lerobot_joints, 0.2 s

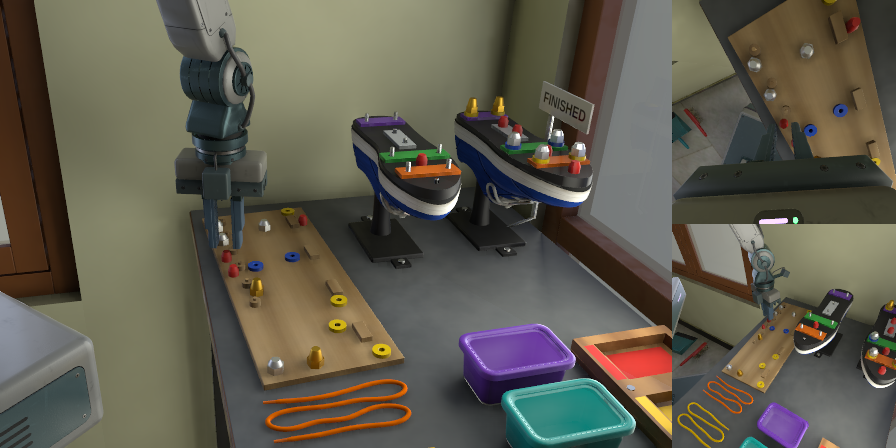R joints -2 39 2 119 -4 22 -24, 499 26 803, 1 0 -100, 51 -86 1, 21. Torso joints 511. Base. Camera -107 -527 1229, 76 47 -44, 54 -84 3
{"j1.pos": -1.8, "j2.pos": 38.6, "j3.pos": 2.1, "j4.pos": 118.6, "j5.pos": -3.5, "j6.pos": 22.1, "j7.pos": -23.8, "grip.pos": 19, "t1.pos": 510.7, "forward.pos": 0.0, "left.pos": 0.0, "turn_left.pos": 0.0}

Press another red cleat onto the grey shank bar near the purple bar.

{"j1.pos": -1.8, "j2.pos": 40.3, "j3.pos": 2.0, "j4.pos": 118.4, "j5.pos": -3.7, "j6.pos": 20.5, "j7.pos": -23.7, "grip.pos": 19, "t1.pos": 510.7, "forward.pos": 0.3, "left.pos": 0.0, "turn_left.pos": 0.0}
